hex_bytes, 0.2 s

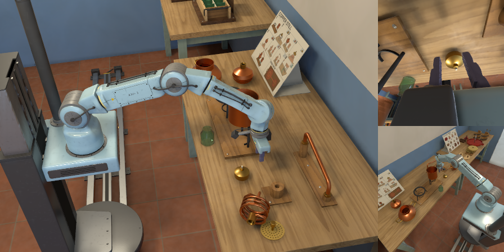R 209 1098 1208, 0 100 0, 16 0 -99, 38. Base. Camera 1176, -3 62 78, 100 6 0

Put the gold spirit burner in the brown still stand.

6E883C802800800800783800800800
